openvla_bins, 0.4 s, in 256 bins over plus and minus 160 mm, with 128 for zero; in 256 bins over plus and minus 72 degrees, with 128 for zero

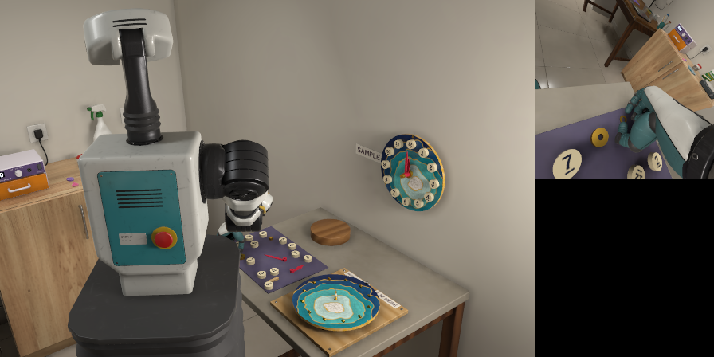R -127 250 1730, 3 91 41, -97 -7 22, 9, tips 17 31 106, 17 66 108, 6 43 74, -10 40 66, -21 39 60. Base. Camera 1729, -4 -91 -41

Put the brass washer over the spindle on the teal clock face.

128 128 128 128 128 128 13 128 127 128 129 124 127 128 128 128 128 128 128 128 128 128 128 128 128
